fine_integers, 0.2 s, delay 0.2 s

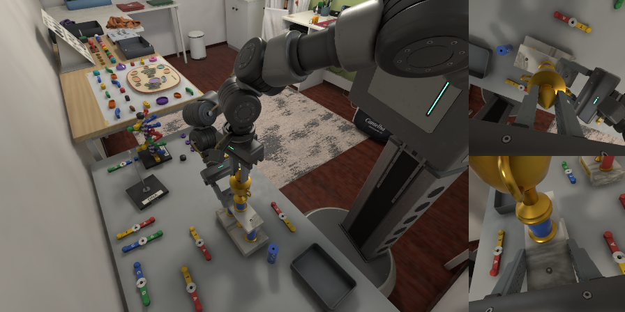R 577 -33 130, -21 75 -63, 96 28 0, 56. L 567 2 278, 0 0 -100, 44 -90 0, 24. Camera 687 383 727, -20 -69 -69, -95 30 -3
57701,-3335,13004,-14100,-18772,-6753,5552,56740,156,27791,30586,7152,23,2371

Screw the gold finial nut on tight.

57735,-3342,13017,-14066,-18731,-6791,3957,56777,195,27647,30407,8019,44,3601
